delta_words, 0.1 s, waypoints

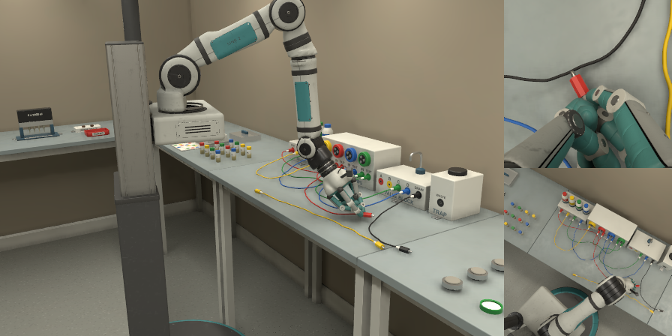R 316 551 1427, 57 76 -31, -67 65 37, 19, tips 0 30 95, 9 -2 148, -2 -8 132, 7 -11 113, -9 -3 148. Base. Camera 578, -1 27 96, 100 3 0

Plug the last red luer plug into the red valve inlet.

R right 6 near 34 cw 11 open 2t500498506i497500498m498498499r503498494l505500498 B500500500
